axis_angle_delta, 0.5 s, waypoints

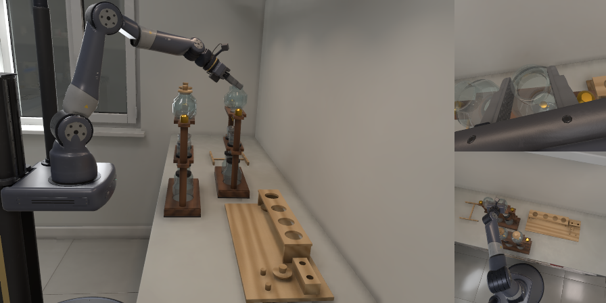R 632 242 1267, 81 11 -58, 14 -99 1, 45. Base. Camera 432 -1152 1399, 12 95 -28, 99 -11 5

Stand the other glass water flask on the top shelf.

position: 0.0 -0.1 -1.5; rotation: -0.01 0.00 1.00 8.9; gripper: 3.5
base: 0.0 0.0 0.0
